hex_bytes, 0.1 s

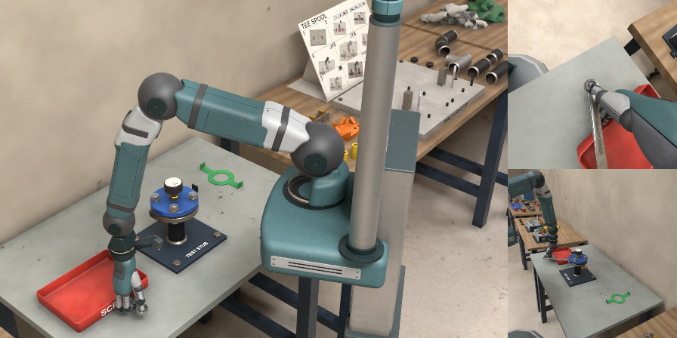R -278 1300 1417, 31 80 52, -40 60 -69, 0, tips 65 95 80, 23 80 105, 5 84 111. Base. Camera 1333, 0 55 83, 100 0 0

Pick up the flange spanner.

82E7DC81B80087E8A5FFF800800800800800800800800800800800800
